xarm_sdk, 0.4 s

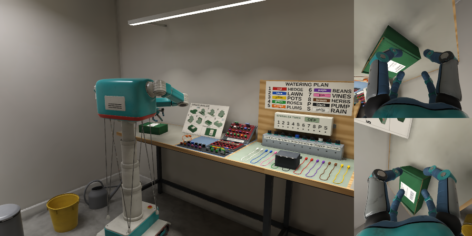R 350 -78 1023, 70 -9 -71, -53 61 -59, 60, tips 0 -36 123, 36 0 123, 0 37 123, -36 0 123. L 454 220 1006, 30 -17 -94, 8 98 -15, 60, tips 0 37 123, 37 0 123, 0 -37 123, -37 0 123. Base. Camera -1503 -1261 1454, 86 47 -20, 48 -88 -2
right.set_servo_cartesian([350.2, -77.6, 1023.0, -140.2, 22.2, -121.5])
right.set_gripper_position(404)
right.move_thumb(0.0, -36.5, 123.0)
right.move_index(36.2, 0.0, 122.9)
right.move_middle(0.0, 36.9, 123.3)
right.move_ring(-36.3, 0.0, 123.0)
left.set_servo_cartesian([454.0, 220.4, 1006.2, -170.6, 18.0, 178.2])
left.set_gripper_position(406)
left.move_thumb(0.0, 36.9, 123.2)
left.move_index(36.7, 0.0, 123.3)
left.move_middle(0.0, -36.7, 123.3)
left.move_ring(-37.2, 0.0, 123.2)
base.move(0.0, 0.0, 0.0)

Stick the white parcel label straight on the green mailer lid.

right.set_servo_cartesian([349.8, -78.6, 1023.8, -140.2, 22.2, -121.6])
right.move_thumb(0.0, -36.6, 123.0)
right.move_index(37.2, 0.0, 122.8)
right.move_middle(0.0, 37.0, 123.3)
right.move_ring(-36.5, 0.0, 123.0)
left.set_servo_cartesian([457.2, 238.0, 1011.0, -169.5, 20.1, 178.6])
left.move_index(36.8, 0.0, 123.4)
left.move_middle(0.0, -36.4, 123.3)
left.move_ring(-36.8, 0.0, 123.1)
base.move(0.1, 0.0, 0.0)
